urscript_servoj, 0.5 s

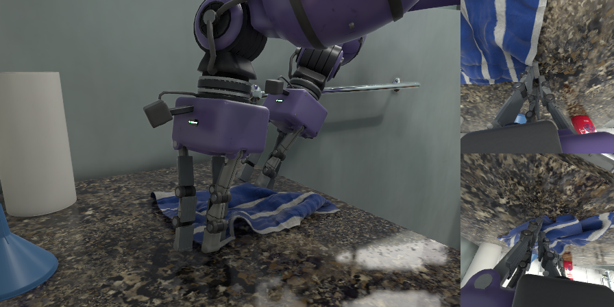R joints 107 -6 -103 61 74 -34 -135, 479 422 946, 29 50 -82, -87 50 0, 7. L joints 32 86 -36 79 79 -67 -106, 468 627 936, 8 18 -98, -94 34 -1, 7. Torso joints 526. Camera 263 957 1129, 44 -87 -23, -89 -45 -3
servoj([1.8603, -0.1114, -1.7898, 1.0603, 1.2903, -0.5877, -2.3507]) # right
rq_move(241) # right
servoj([0.5536, 1.5045, -0.6234, 1.3736, 1.3767, -1.1725, -1.8547]) # left
rq_move(241) # left
set_torso([0.526])

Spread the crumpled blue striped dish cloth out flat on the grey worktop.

servoj([1.8636, 0.0402, -1.8368, 1.2185, 1.2249, -0.5412, -2.2835]) # right
rq_move(253) # right
servoj([0.5622, 1.4924, -0.6281, 1.3371, 1.3684, -1.1688, -1.8806]) # left
rq_move(239) # left
set_torso([0.524])
